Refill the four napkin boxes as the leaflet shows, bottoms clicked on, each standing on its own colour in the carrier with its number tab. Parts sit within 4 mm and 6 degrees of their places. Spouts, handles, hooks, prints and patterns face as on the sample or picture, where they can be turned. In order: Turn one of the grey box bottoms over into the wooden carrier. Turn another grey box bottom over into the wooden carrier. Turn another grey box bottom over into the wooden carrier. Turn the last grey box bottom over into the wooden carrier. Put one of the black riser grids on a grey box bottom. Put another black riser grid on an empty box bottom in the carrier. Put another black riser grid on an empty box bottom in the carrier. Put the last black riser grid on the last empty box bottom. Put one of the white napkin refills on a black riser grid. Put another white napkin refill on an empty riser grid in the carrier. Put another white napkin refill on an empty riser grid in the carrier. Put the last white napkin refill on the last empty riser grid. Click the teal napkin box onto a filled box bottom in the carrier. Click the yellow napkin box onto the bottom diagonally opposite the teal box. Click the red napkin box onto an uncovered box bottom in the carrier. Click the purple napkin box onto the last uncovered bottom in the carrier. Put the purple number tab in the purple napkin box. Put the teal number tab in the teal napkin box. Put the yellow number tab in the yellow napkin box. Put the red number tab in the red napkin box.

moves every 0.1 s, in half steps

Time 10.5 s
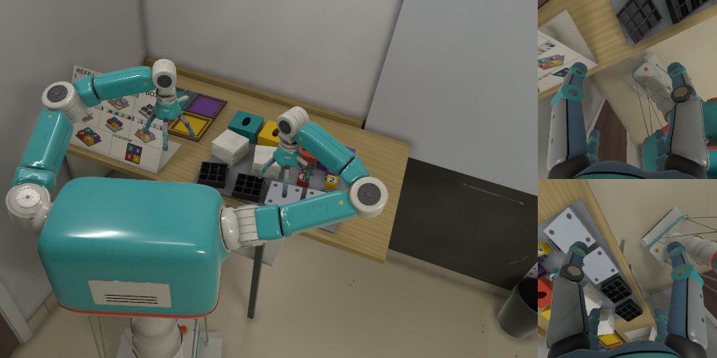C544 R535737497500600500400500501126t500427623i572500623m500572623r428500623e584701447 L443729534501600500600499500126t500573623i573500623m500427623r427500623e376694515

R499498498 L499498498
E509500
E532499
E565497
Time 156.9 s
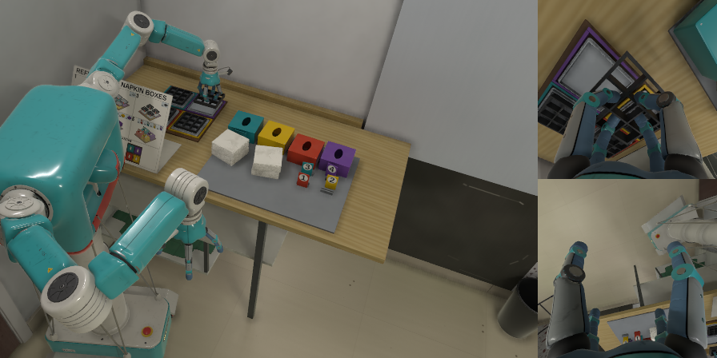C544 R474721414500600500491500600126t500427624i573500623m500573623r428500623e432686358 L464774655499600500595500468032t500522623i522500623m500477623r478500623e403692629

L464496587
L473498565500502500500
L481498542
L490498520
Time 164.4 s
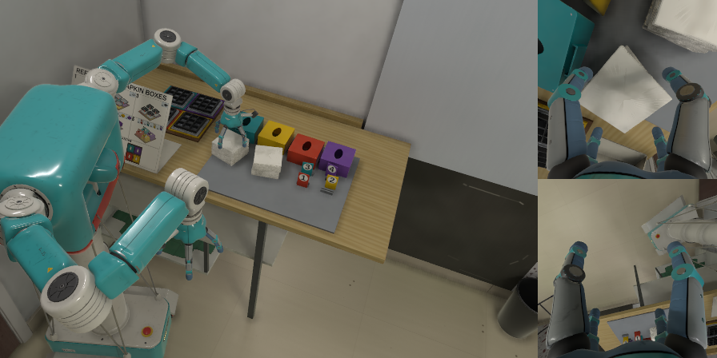C544 R474721414500600500491500600126t500427624i573500623m500573623r428500623e432685358 L491776589500600500584500446117t500566623i565500624m500435623r435500623e429701620

L499520513501496498500
L500534506
L499544502
L498536499
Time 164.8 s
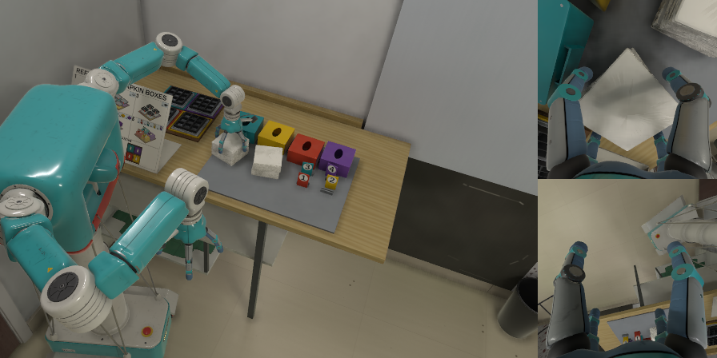C544 R474721414500600500491500600126t500427624i573500623m500573623r428500623e432685358 L491784590500600500585500447117t500566623i565500624m500435623r435500623e430705620

L498520499
L498506499
hold
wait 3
Lt500494500i497500500m500504500r503500500
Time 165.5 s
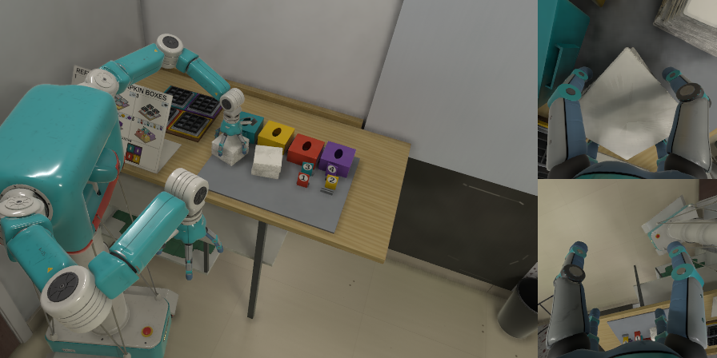C544 R474721414500600500491500600126t500427624i573500623m500573623r428500623e432685358 L491786590500600500585500447117t500565623i565500624m500435623r435500623e430706619

Lt500493500i489500500m500510500r510500500
Lm500505500
Li496500499m500505500r504500499
Li497500499m500504500r503500499
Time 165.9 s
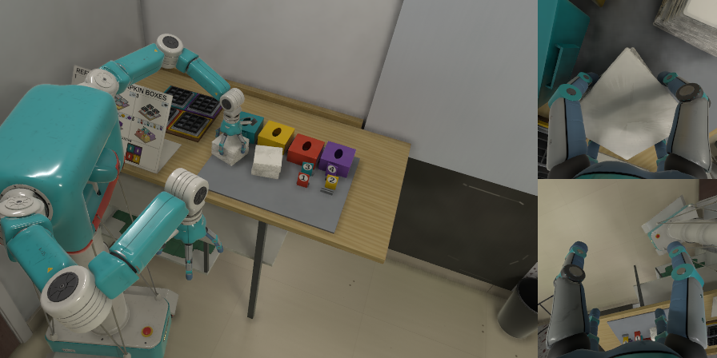C544 R474721414500600500491500600126t500427624i573500623m500573623r428500623e432685358 L491786590500600500585500447103t500559623i556500623m500442623r443500623e430706619

Lt500499500r502500500
Lt500497500
Lt500499501i496500501m500503501r504500501
Lt500495501i490500501m500509501r510500501
Lm500509500r510500500
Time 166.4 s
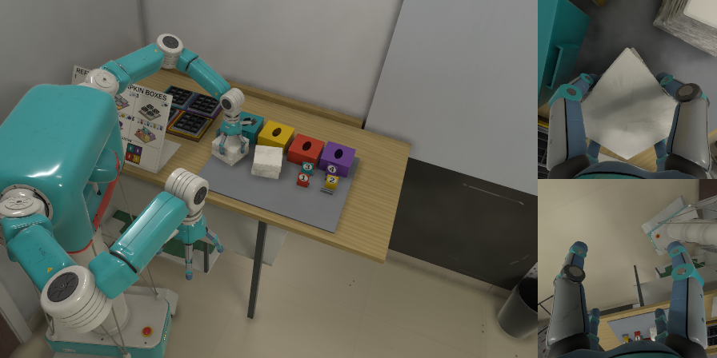C544 R474721414500600500491500600126t500427624i573500623m500573623r428500623e432685358 L491786590501600500585500447096t500556624i552500623m500447624r448500624e430706619

Lt500495500
L499488502
L497474501t500497500
L495452502
